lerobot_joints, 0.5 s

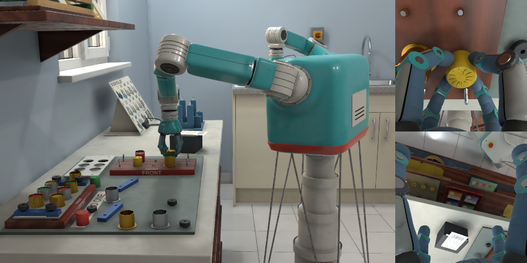R joints 81 81 -42 138 119 -101 -9, 281 -265 257, 0 0 -100, 0 100 0, 126, tips 0 -73 123, 72 0 123, 0 72 123, -72 0 123. L joints 101 58 -111 102 -76 59 40, 467 244 60, -1 0 -100, 96 -28 -1, 26, tips 0 20 123, 20 0 122, 0 -20 123, -20 0 122. Torso joints 399. Base. Camera -459 1517 457, 53 -83 -20, -85 -53 -2
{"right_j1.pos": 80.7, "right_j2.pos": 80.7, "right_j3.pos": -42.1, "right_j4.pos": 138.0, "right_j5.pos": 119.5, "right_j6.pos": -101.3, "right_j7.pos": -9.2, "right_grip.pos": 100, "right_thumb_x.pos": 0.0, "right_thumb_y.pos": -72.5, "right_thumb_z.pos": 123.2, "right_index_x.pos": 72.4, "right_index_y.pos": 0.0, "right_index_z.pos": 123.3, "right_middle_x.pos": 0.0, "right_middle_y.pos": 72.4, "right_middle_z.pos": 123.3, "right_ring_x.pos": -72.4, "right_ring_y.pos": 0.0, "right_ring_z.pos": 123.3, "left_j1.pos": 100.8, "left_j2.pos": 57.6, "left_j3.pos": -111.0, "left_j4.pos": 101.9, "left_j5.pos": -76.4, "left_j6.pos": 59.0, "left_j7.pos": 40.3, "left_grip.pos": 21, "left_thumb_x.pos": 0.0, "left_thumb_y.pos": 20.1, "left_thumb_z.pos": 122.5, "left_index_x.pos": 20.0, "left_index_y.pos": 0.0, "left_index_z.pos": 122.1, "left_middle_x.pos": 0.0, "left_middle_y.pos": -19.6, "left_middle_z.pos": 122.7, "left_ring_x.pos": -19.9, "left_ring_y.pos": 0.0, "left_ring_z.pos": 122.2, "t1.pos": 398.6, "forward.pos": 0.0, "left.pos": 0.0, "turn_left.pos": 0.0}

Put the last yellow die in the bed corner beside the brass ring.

{"right_j1.pos": 80.6, "right_j2.pos": 80.7, "right_j3.pos": -42.1, "right_j4.pos": 138.0, "right_j5.pos": 119.4, "right_j6.pos": -101.2, "right_j7.pos": -9.3, "right_grip.pos": 100, "right_thumb_x.pos": 0.0, "right_thumb_y.pos": -72.5, "right_thumb_z.pos": 123.2, "right_index_x.pos": 72.3, "right_index_y.pos": 0.0, "right_index_z.pos": 123.3, "right_middle_x.pos": 0.0, "right_middle_y.pos": 72.3, "right_middle_z.pos": 123.3, "right_ring_x.pos": -72.3, "right_ring_y.pos": 0.0, "right_ring_z.pos": 123.3, "left_j1.pos": 100.2, "left_j2.pos": 56.7, "left_j3.pos": -111.9, "left_j4.pos": 101.4, "left_j5.pos": -77.1, "left_j6.pos": 57.7, "left_j7.pos": 40.7, "left_grip.pos": 26, "left_thumb_x.pos": 0.0, "left_thumb_y.pos": 24.1, "left_thumb_z.pos": 122.5, "left_index_x.pos": 24.2, "left_index_y.pos": 0.0, "left_index_z.pos": 122.3, "left_middle_x.pos": 0.0, "left_middle_y.pos": -23.7, "left_middle_z.pos": 123.0, "left_ring_x.pos": -23.8, "left_ring_y.pos": 0.0, "left_ring_z.pos": 122.3, "t1.pos": 398.8, "forward.pos": 0.0, "left.pos": 0.0, "turn_left.pos": 0.0}
